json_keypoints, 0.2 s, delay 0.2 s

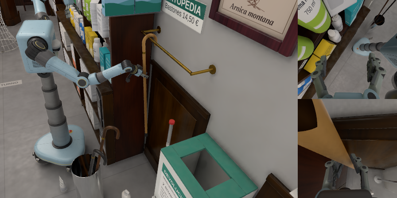R 753 -281 1153, 71 36 -61, 37 -92 -11, 19. L 260 341 1407, 26 -26 -93, -71 -70 0, 104. Camera 361 -1724 2070, 23 76 -61, 97 -24 7
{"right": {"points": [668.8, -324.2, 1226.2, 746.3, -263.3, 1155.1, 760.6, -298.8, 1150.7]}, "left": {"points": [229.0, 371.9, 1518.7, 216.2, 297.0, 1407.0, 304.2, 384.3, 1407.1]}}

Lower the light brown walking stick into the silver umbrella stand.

{"right": {"points": [668.7, -324.1, 1233.0, 749.8, -271.8, 1160.9, 757.2, -290.2, 1158.7]}, "left": {"points": [228.9, 372.0, 1518.6, 216.2, 297.1, 1407.0, 304.1, 384.4, 1407.1]}}
